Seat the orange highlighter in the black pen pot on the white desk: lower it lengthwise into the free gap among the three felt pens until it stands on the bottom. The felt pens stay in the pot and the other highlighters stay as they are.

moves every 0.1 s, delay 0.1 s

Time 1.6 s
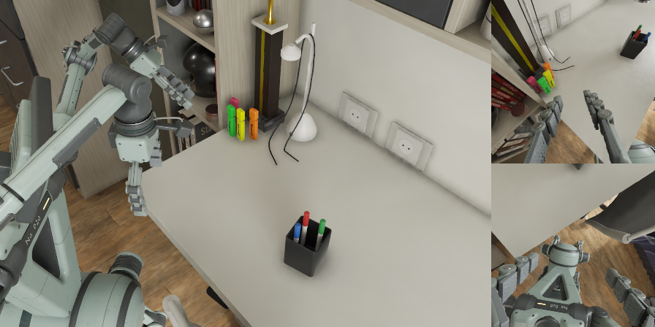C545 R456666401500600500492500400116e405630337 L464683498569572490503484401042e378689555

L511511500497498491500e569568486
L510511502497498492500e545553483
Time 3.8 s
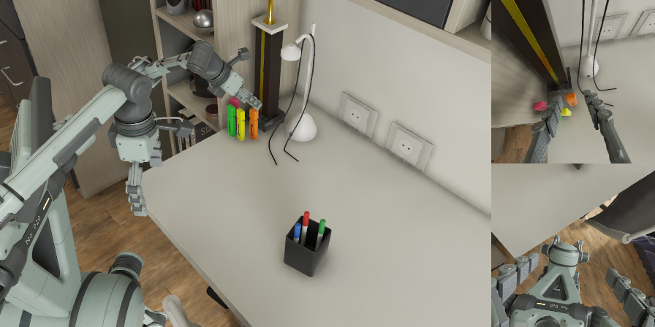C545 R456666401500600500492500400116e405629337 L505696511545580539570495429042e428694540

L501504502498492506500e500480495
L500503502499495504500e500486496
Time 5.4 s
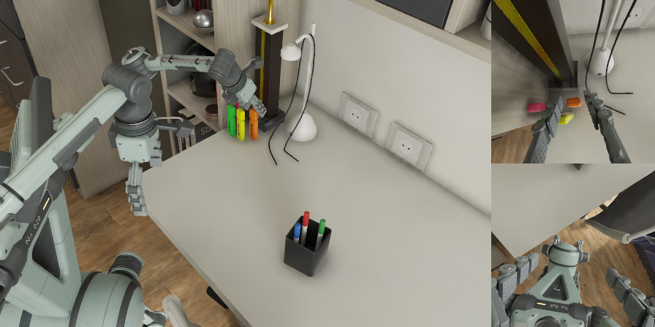C545 R456666401500600500492500400116e405630337 L508705515533585542578500438042e426685539

L500500500500500500474
hold
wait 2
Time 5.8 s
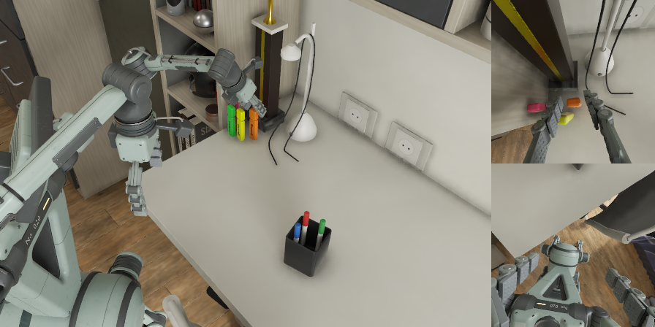C545 R456666401500600500492500400116e405630337 L508705515533585542578500438042e426685539

hold
hold
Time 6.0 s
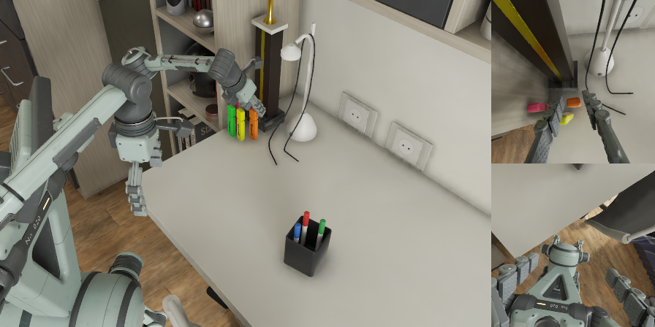C545 R456666401500600500492500400116e405630337 L508705515533585542578500438032e426685539

hold
hold
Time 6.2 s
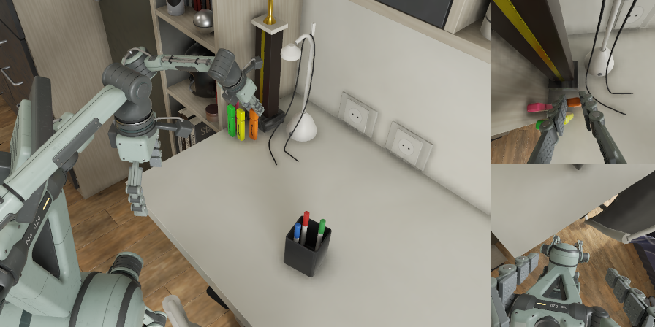C545 R456666401500600500492500400116e405630337 L508705515533585542578500438024e426685539

hold
hold
L500494499
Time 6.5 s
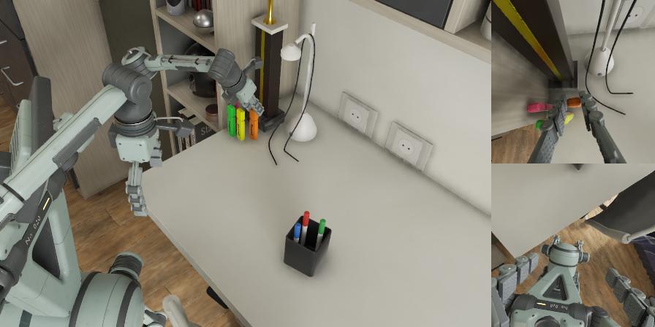C545 R456666401500600500492500400116e405630337 L508705515533585542578500438024e426685539

L500486496
L501476490e504482491
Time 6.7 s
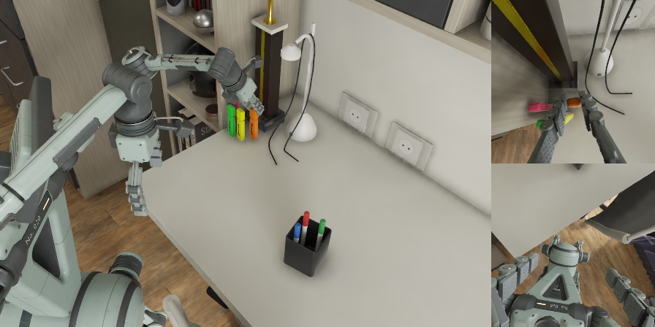C545 R456666401500600500492500400116e405630337 L508704515533585542578500438024e427685539

L502470483500500500500e504470486
L504465472500502500500e505463480
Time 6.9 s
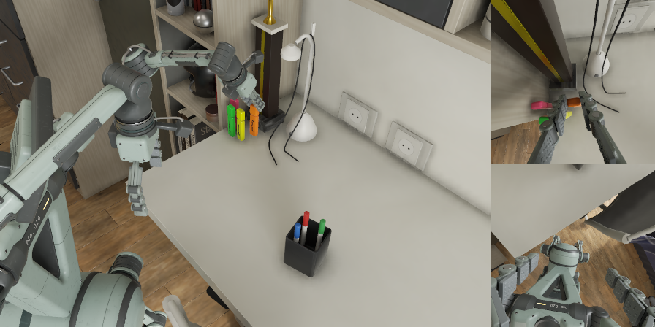C545 R456666401500600500492500400116e405630337 L509698512533585542578500438024e428682537

L505463464500505500500e504459475
L506466458500510500500e501459473
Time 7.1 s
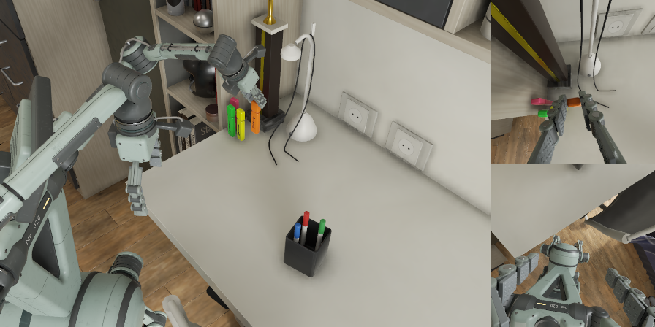C545 R456666401500600500492500400116e405629337 L510690505534585541577500436024e429674533

L507469455500514499500e501465474
L508473453500516499500e505476476
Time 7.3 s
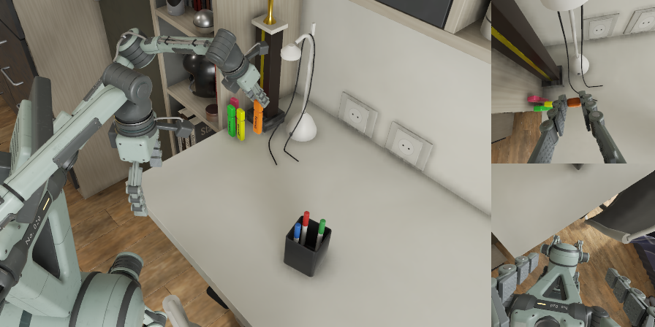C545 R456666401500600500492500400116e405630337 L511683496537585538571501430024e429664527

L510477452499518500500e509485477
L511481453500519500500e510489479
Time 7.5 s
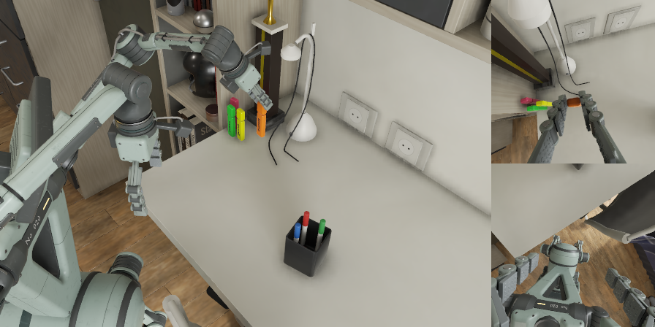C545 R456666401500600500492500400116e405630337 L513677485542585533562500421024e430659521

L511484454500519499500e510491480
L510486455500519499500e510493480
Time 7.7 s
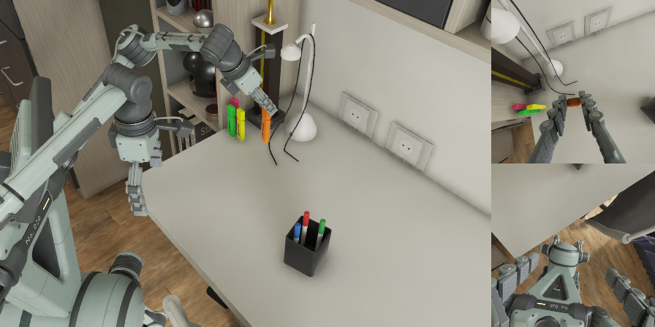C545 R456666401500600500492500400116e405630337 L516673475546585527550501413024e433656516

L511488456500519500500e510496480
L512490457499519500500e511497480
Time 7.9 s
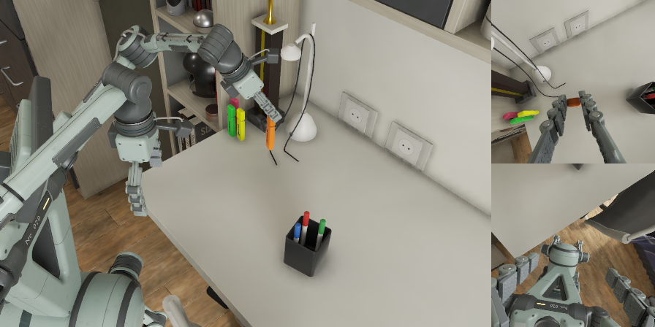C545 R456666401500600500492500400116e405629337 L518670465549585520537501407024e435654511

L512491457499519499500e511497480
L512493457500519499500e511498478
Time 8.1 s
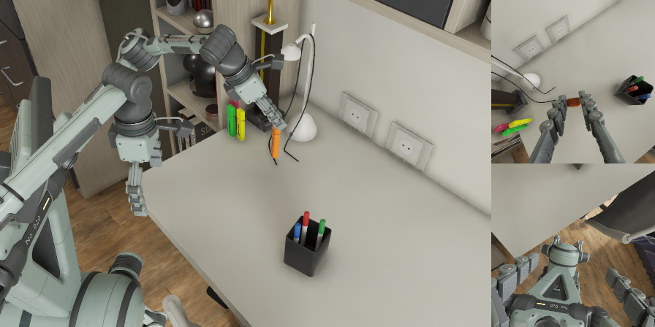C545 R456666401500600500492500400116e405629337 L521668456551585512523500403024e438653507

L513494456500519499500e512500476
L514495455500519499500e513501474
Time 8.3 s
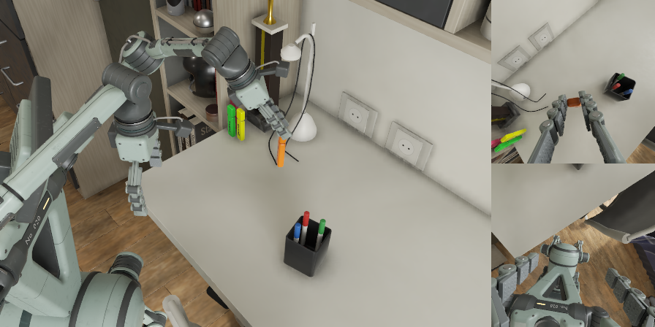C545 R456666401500600500492500400116e405629337 L523666446553585505509501400024e440653502

L514496454500519500500e515504471
L515498452500519500500
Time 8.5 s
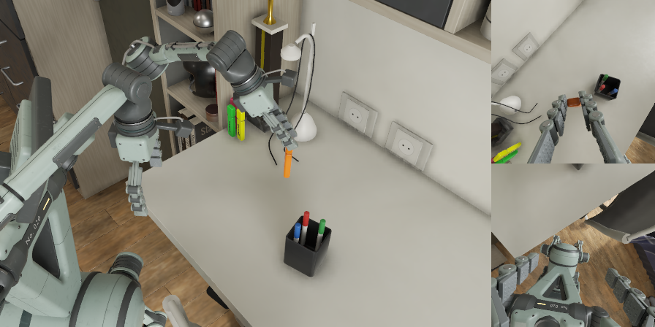C545 R456666401500600500492500400116e405630337 L526665436553585497494501400024e443653496

L517501450499518499500
L516502453499516499500
